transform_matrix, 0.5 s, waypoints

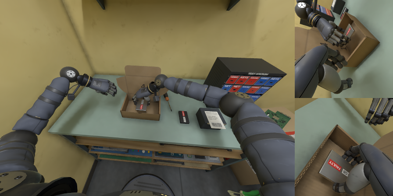R 552 97 72, 6 3 -100, 0 100 3, 65, tips 14 7 125, 21 87 126, 4 87 125, -13 82 122, -27 84 110. L 550 301 140, 42 -5 -90, 1 100 -5, 34, tips 15 -23 124, 21 -71 125, 4 -71 125, -12 -71 121, -27 -74 109. Base. Head 7 46. Camera 131 10 570, 69 8 -72, 12 -99 0
right matrix: -0.998 -0.004 0.065 0.552 -0.003 1.000 0.029 0.097 -0.065 0.028 -0.998 0.072; gripper: 0.065; thumb: 0.014 0.007 0.125; index: 0.021 0.087 0.126; middle: 0.004 0.087 0.125; ring: -0.013 0.082 0.122; little: -0.027 0.084 0.110
left matrix: -0.905 0.009 0.425 0.550 -0.013 0.999 -0.050 0.301 -0.424 -0.051 -0.904 0.140; gripper: 0.034; thumb: 0.015 -0.023 0.124; index: 0.021 -0.071 0.125; middle: 0.004 -0.071 0.125; ring: -0.012 -0.071 0.121; little: -0.027 -0.074 0.109
base: 0.000 0.000 0.000
head: 0.120 0.800

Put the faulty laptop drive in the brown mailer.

right matrix: -0.998 -0.002 0.069 0.553 0.000 1.000 0.030 0.097 -0.069 0.030 -0.997 0.018; gripper: 0.050; thumb: 0.015 0.024 0.124; index: 0.020 0.077 0.125; middle: 0.004 0.082 0.124; ring: -0.013 0.081 0.122
left matrix: -0.905 0.009 0.425 0.550 -0.013 0.999 -0.050 0.300 -0.425 -0.051 -0.904 0.140; thumb: 0.015 -0.022 0.124; ring: -0.012 -0.072 0.121
base: 0.000 0.000 0.001
